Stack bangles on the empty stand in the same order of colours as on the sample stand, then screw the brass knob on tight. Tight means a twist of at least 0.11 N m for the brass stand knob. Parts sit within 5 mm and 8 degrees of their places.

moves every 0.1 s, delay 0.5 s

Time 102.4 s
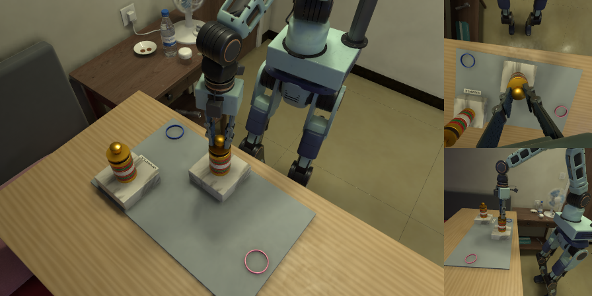C552 R504661388501600500595499468028e557552447

hold
R501500500500496500500
R500500500500477500500
R500500501500457500500
R501500501501447500500
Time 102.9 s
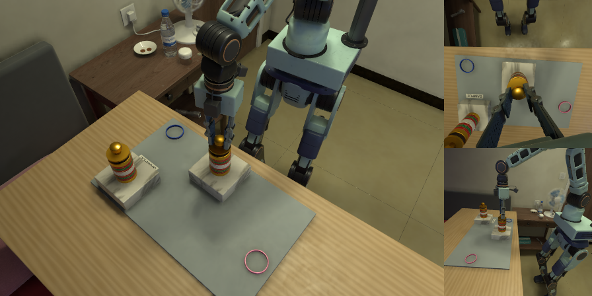C552 R504661388501600500593499464034e557552447

R501500500501446499500
R500500499500446499500
R499501500500445500500
R500500500500445500500
R501500500500446499500
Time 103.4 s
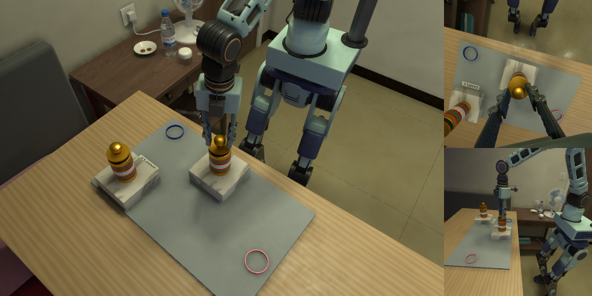C552 R504660389500600500600500506041e555551449

R500500500500447499500
R500500500500446500500
R500500500500446500500
R500500500500445500500
R500500500500446500500
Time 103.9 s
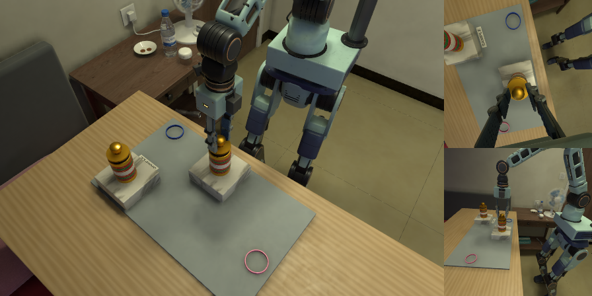C552 R504660388500600500554500584041e550551452

R501500500501446500500
R501500500501446500500
R500501500500446499500
R500501500500446499500e486502508
R500500500500446500500
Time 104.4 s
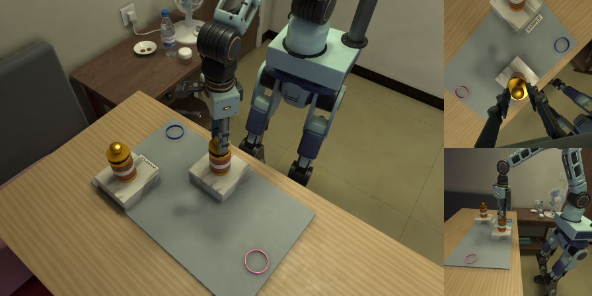C552 R504660388500600500457500590041e546551455

R500500500500445500500
R500500500500445500500
R500500500500447500500
R500500500500446500500
R500500500500446499500
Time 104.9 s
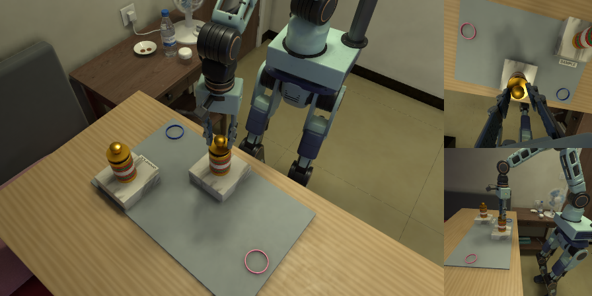C552 R504661388500600500400500501041e539552459

R500500500500449499500
R500500500500469500500
hold
hold
R500500500500500500500
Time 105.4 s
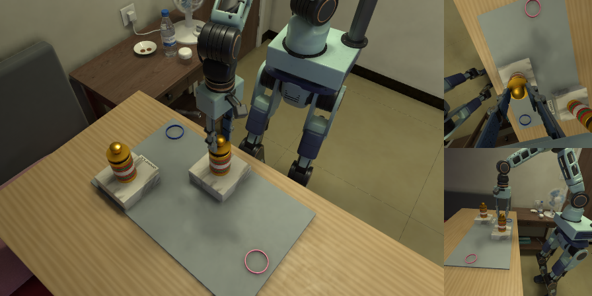C552 R504660389500600500440500420041e534553462

hold
R500500500500500500460
hold
hold
hold
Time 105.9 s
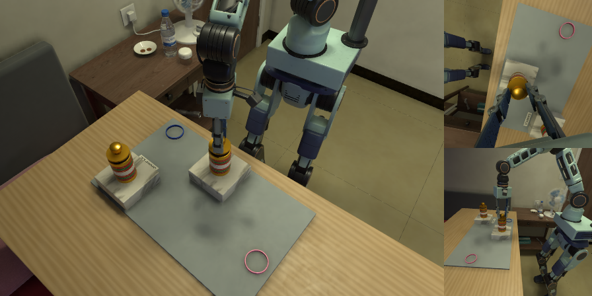C552 R504660389500600500484500401041e531554464

hold
hold
R500500500500504500500
R500500500500522500500
R500500500500541500500
R500500500500549500500
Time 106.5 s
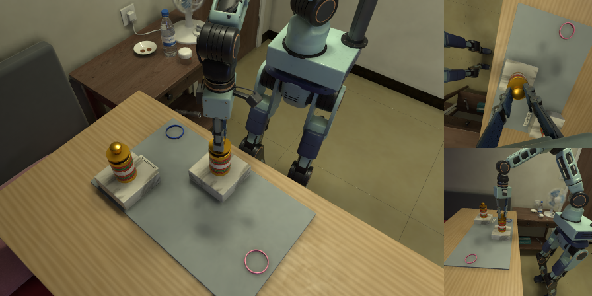C552 R504660388500600500484500401028e531554464

R500500501500551500500
R500500501500551500500
R500500501501551500500
R500500501501551500500
R500500501500550500500
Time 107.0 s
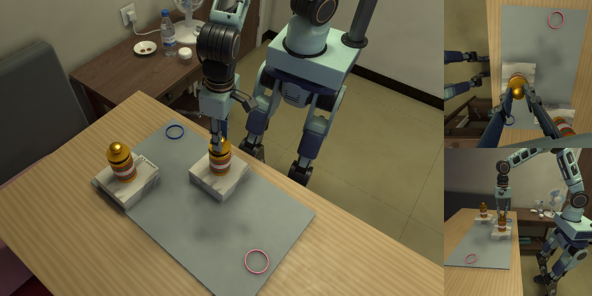C552 R504660388500600500446500416028e534553462

R500500501500552500500
R500500501501551500500
R500500501501551500500e507500496
R500500501500550501500
R500500501500551501500
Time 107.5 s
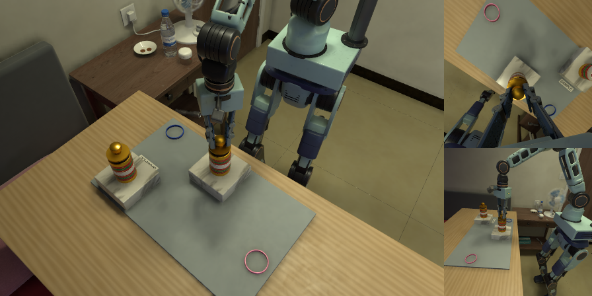C552 R504660388500600500401500486028e539552459

R500500501500552500500
R500500501500551500500
R500500501500551500500
R500500501500551500500
R500500501500551500500
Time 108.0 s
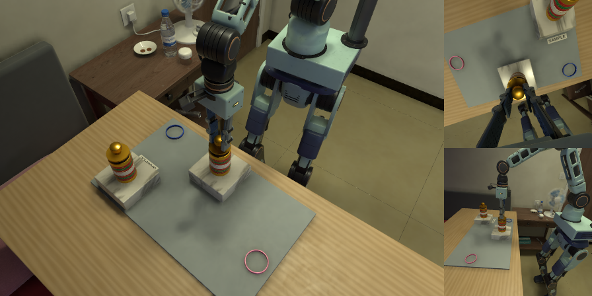C552 R504661388500600500432501573028e544551456

R500500501500551500500
R500500500500551500500
R500500500500550501500
R500500500500552501500
R500499500500551500500
